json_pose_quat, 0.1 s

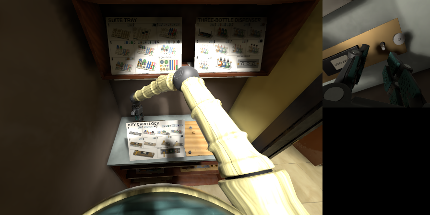R 831 167 118, 1 0 -100, 63 78 0, 39. Base. Camera 134 -4 843, 76 -3 -65, -5 -100 0
{"arm": {"position": [0.831, 0.167, 0.118], "rotation": [0.003, 0.334, 0.942, 0.001], "gripper": 0.039}, "base": [0.000, 0.000, 0.000]}

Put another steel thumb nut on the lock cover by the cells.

{"arm": {"position": [0.840, 0.108, 0.112], "rotation": [-0.002, 0.217, 0.976, 0.000]}}
